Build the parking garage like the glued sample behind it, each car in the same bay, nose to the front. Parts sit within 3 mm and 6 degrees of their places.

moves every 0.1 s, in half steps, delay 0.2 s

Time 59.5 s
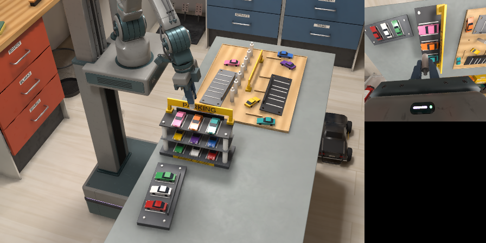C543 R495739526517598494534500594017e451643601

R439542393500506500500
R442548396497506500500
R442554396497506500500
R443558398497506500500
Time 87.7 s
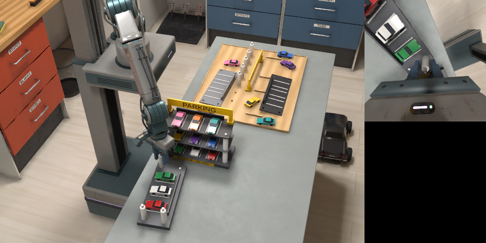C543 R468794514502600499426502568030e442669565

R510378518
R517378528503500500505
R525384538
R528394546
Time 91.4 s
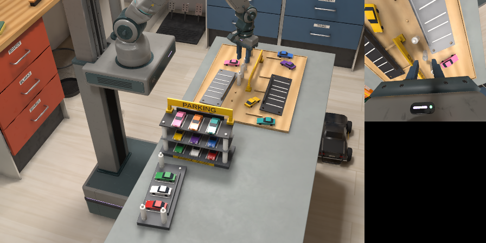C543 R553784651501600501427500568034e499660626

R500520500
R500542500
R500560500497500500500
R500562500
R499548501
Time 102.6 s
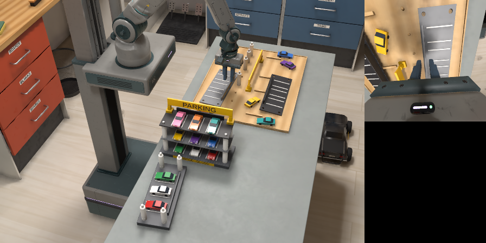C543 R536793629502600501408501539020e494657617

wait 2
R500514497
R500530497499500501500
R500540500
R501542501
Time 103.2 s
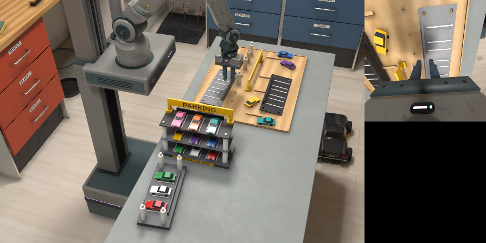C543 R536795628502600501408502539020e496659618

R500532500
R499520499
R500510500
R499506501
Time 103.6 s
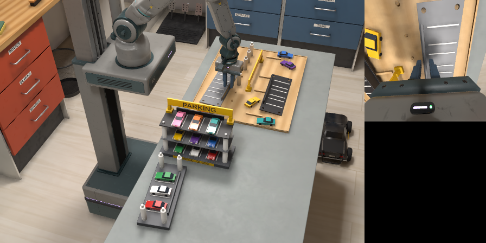C543 R536802629501600500408501539020e501663619

hold
hold
hold
R500500500500500500480
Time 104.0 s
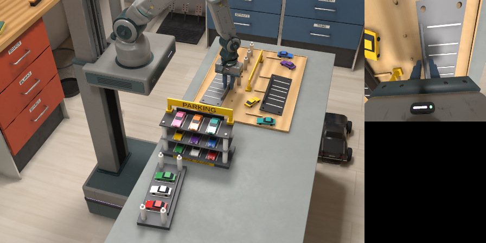C543 R536804629501600500408501539020e502664619

hold
hold
hold
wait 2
R500482497
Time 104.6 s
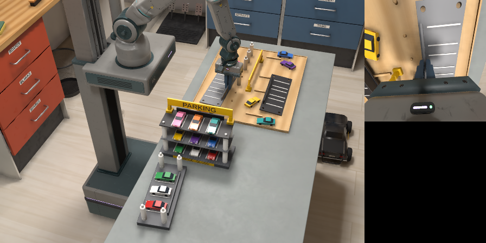C543 R536804629501600500408501539004e502664619

R497458494
R491424480
R484400465
R478388451501498501500
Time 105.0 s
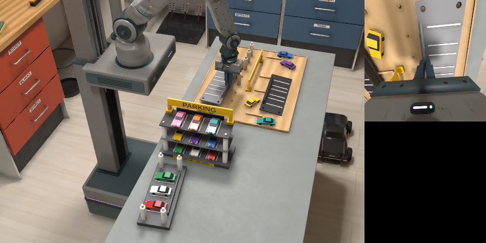C543 R536798628501600500408501539004e499662618

R472390442
R468396433501498501500
R465400421500496500500
R459408413
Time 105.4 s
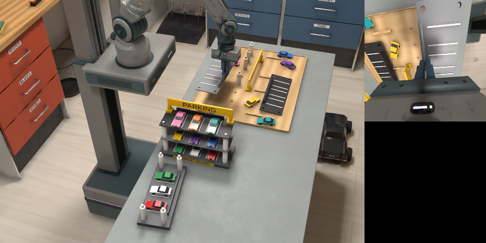C543 R531776617501600500408501538004e479649613

R458414409500496500500
R456422404
R453430399500496503500
R453438393
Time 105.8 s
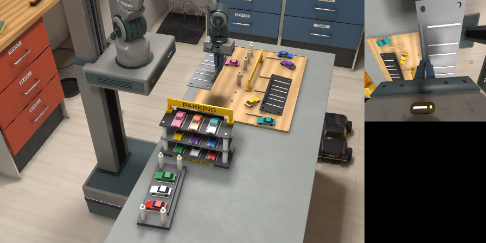C543 R522757599502600500407502535004e460640614

R450446390500496500500
R448454388500496500500
R447462385499496501500
R447474382499496501500e481508459
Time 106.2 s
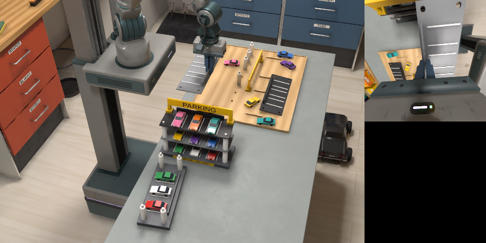C543 R512745577501600500406501533004e450638616

R446484381500496500500
R442492379500496500500
R443498381499496501500
R446506381499496501500
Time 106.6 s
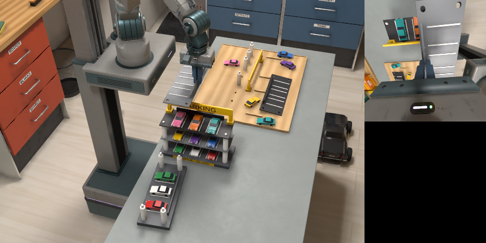C543 R499740550501600500405501530004e445640606

R446512381500496500500
R446518381500496500500
R445522382499496501500
R446526383499496501500
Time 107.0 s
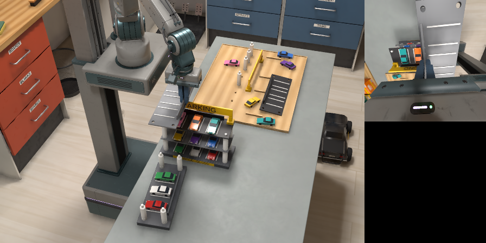C543 R489741528501600500404501527004e443645595

R446530383499496501500
R449540386499496499500
R452554395499496499500
R461570411497496500500
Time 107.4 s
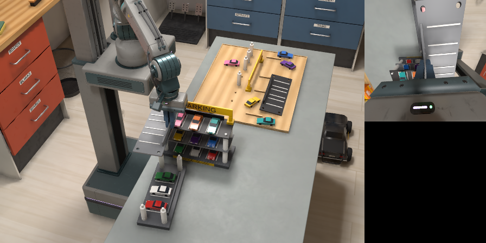C543 R477747503500600500403500524004e440655579

R469586431
R481600456499498501500
R491606477
R500586492
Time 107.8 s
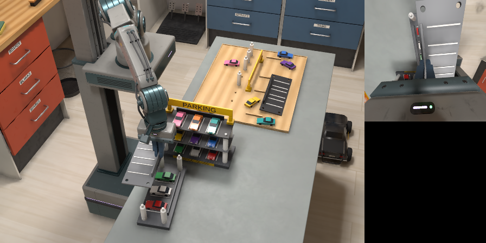C543 R469763486501600500402501522004e438670564

R503558500
R501528501
R500514503
hold
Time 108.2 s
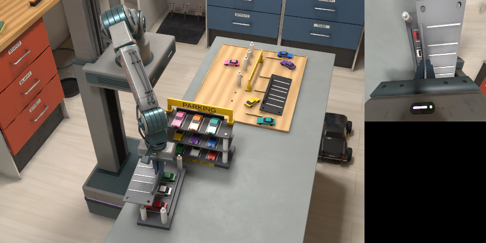C543 R468779484500600500402500521004e439680557

R500500500
hold
hold
hold
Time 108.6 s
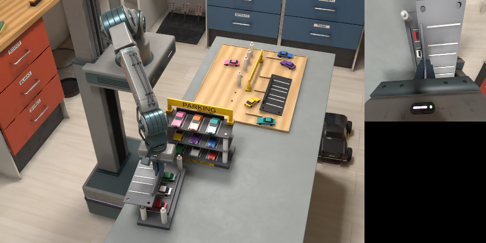C543 R468780484500600499402500522004e439681557

R524500495
R545500491
R554502491
R541504492500500500500
R525504494
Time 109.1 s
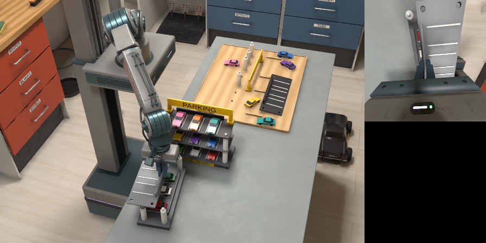C543 R473780483500600500402501522004e441683556

R514506497
R507506498
R503506500
R500506500
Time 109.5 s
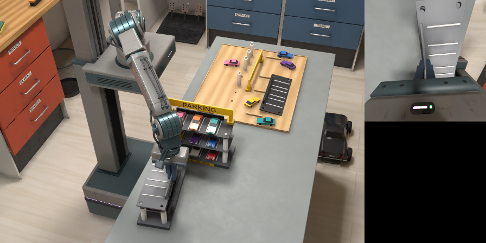C543 R479781482501600500402501522004e445686555

R500508500
R500510500
R500512500
R500512500
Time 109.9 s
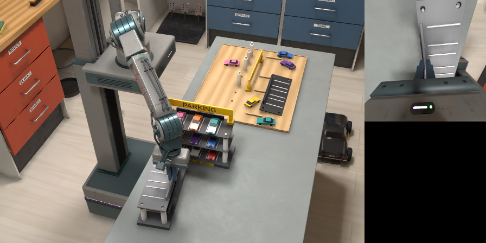C543 R479783482501600500402501522004e446687554

R499510501
R500506500
hold
hold
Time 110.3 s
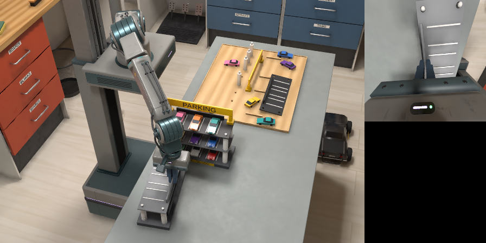C543 R479786482501600500402501522004e446688554

hold
R499502501501500499514
R500502500501500499512
hold
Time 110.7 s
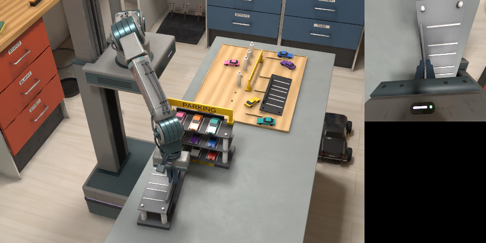C543 R479786482501600500402501522004e446688554

R501500501
hold
hold
hold
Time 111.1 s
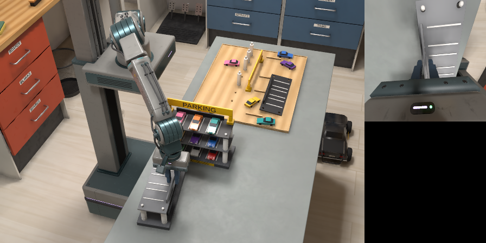C543 R479786482501600500402501522016e445689553

R500482500
R501462501500502500500
R509444514499512501500
R519436532500526500500
R533428552500544500500
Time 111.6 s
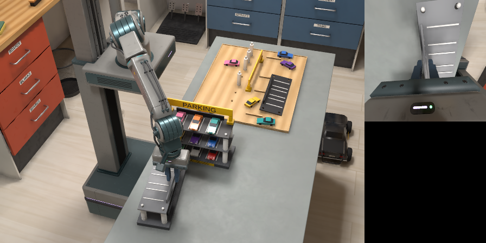C543 R479782482501600500402501522016e445687554

R542424566500560500513
R552426581499572501500
R558430590500578500513
R561438592500580500500
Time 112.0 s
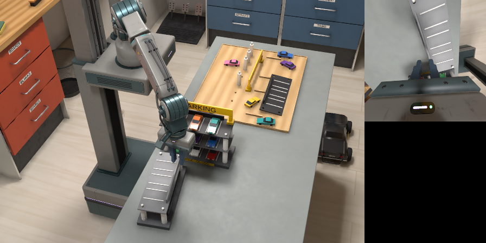C543 R485768491501600499413501549029e449673563

R559446591501582501500
R561456592501582501500
R559462594501582501500
R558468593500582500500e525464563
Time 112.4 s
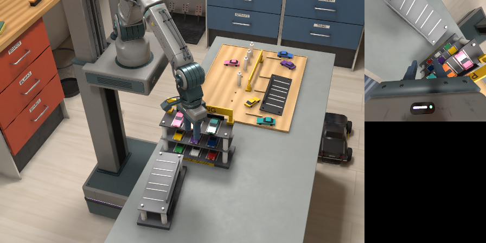C543 R498755510501600499453502588042e457658579

R559474591500582500500
R561484592500582500500
R561494592501582501500
R561504592501582501500
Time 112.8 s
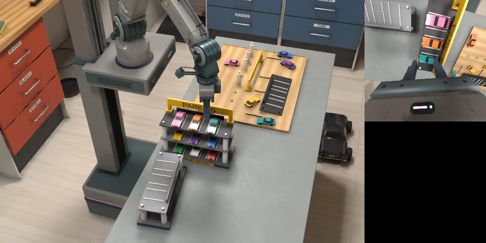C543 R510748529500600499510501599042e463650592

R559512591500582500500
R561520592500582500500
R559528594500582500500
R561538592500580500500
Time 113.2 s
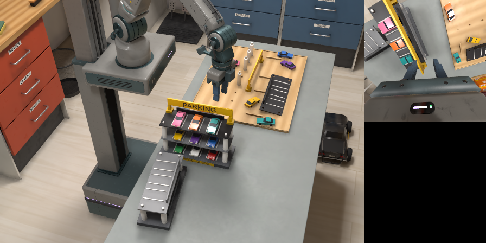C543 R523749548499600500564501577042e469647603

R559546594500580500500
R561554592500582500500
R561560592500582500500
R559568591500582500500
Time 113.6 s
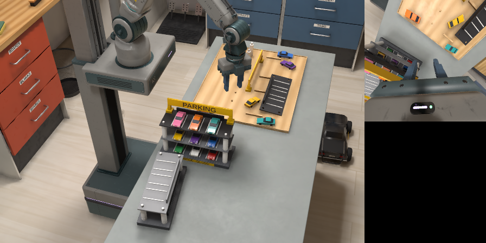C543 R536756568499600500595501530042e478648612

R559572591500580500500
R556580588500578500500
R553584583500574500500
R546588570500564500500
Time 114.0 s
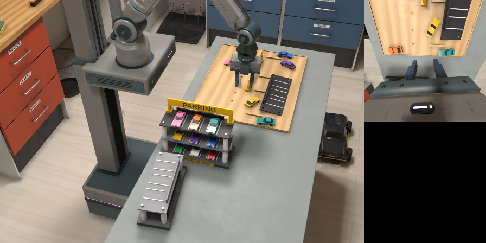C543 R548770587499600502596502472042e491654620

R536586555499550499500
R522570532499532499500
R510550515500516500500
R503528506
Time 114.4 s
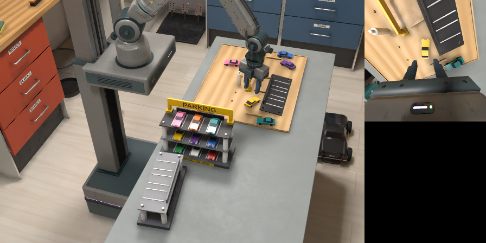C543 R558788602499600502574502432042e505665629

R500514500
hold
hold
R500500500
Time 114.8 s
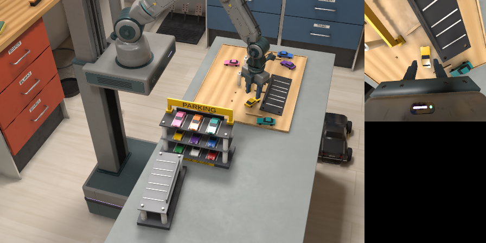C543 R560795604499600502568502427042e509670630

hold
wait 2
R500522500497502497500
R500542500496502496500
R499544501497502497500
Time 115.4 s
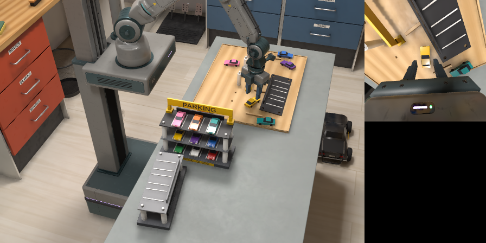C543 R560796604499600502569502427042e509670629

R500528500497502497500
R500516500
R500510500
hold
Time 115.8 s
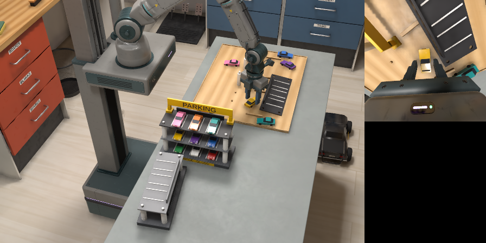C543 R560803604501600500567499426042e512674629

hold
R500498500500500500460
R500500500500500500460
R500500500500500500463
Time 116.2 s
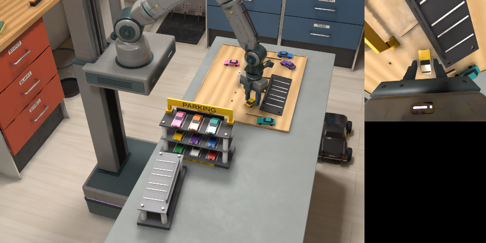C543 R560804604502600499567498426042e513675629

hold
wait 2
R500484500
R497464497500496500500
R487436485500490500500
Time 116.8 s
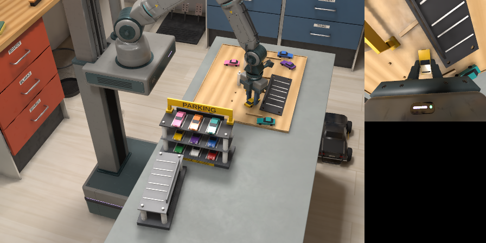C543 R560804604502600499567498426028e513675629

R474418469500482500500
R460408452501472501500e437436467
R453406443501466501500
R447406434501462501500
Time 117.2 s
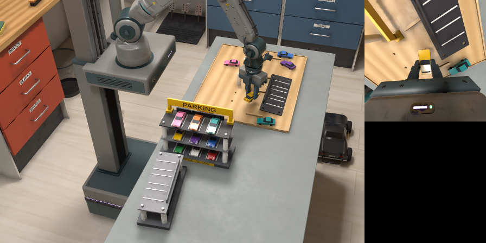C543 R557793601502600499572498431028e507667629

R442408433501460501500
R438412429501456501500
R435416426501454501500
R435420423500454503500
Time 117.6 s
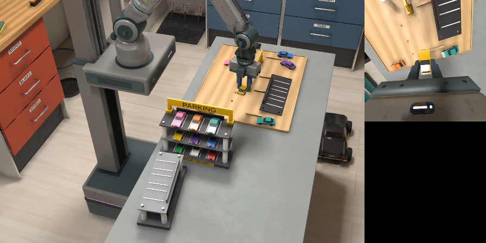C543 R546773588502600500588498452028e491654621

R432424420499452501500
R431432416500450500500
R428440413501448501500
R424450409501446501500
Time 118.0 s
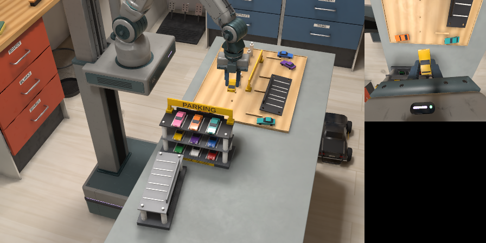C543 R533756572501600501599499484028e476646616

R421460406500444500500
R418476404500442500500
R418490404499440501500
R418508404500440503500
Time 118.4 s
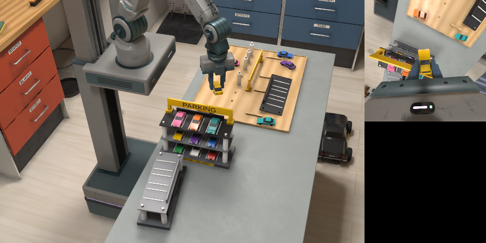C543 R517746554501600501597499523028e466643611

R419518402501442501500
R419532405500442500500
R422544408500444500500
R424554412500446500500
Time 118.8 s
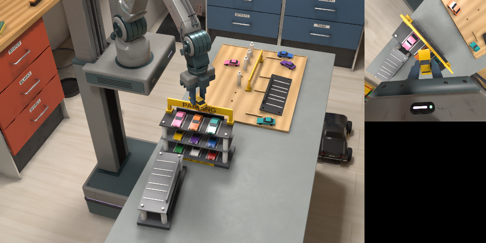C543 R499746533499600502580500561028e462646600

R427560412500448500500
R432568418500450500500
R440572427499454501500
R451574441497462500500
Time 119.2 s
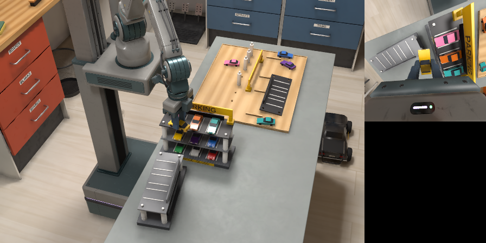C543 R483757515499600502550499586028e458654585

R461572457499472499500
R477562475500484500500
R490546487500492500500
R499526496
